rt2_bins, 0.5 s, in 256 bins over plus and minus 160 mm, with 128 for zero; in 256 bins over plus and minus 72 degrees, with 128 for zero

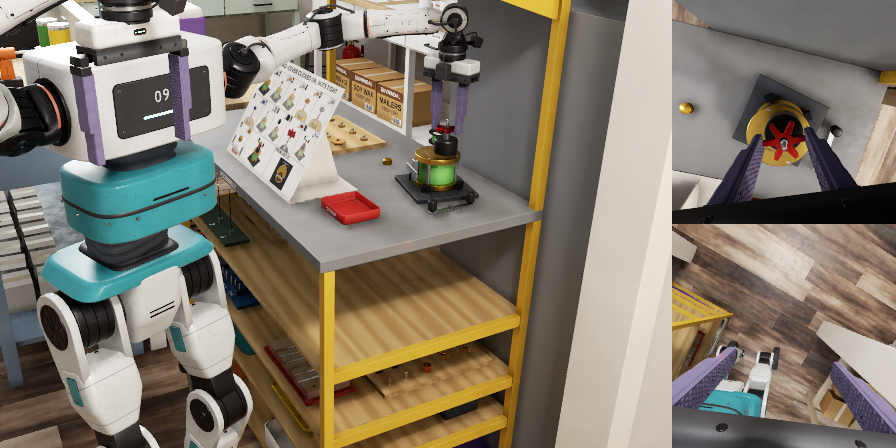R 385 -215 390, 0 0 -100, 0 -100 0, 128. L 264 730 164, 0 0 -100, 100 1 0, 55. Base. Camera 1231 -768 727, -60 68 -43, 75 67 1

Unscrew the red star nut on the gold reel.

0 128 128 128 128 128 128 0 128 128 128 128 128 230 166 128 128 128
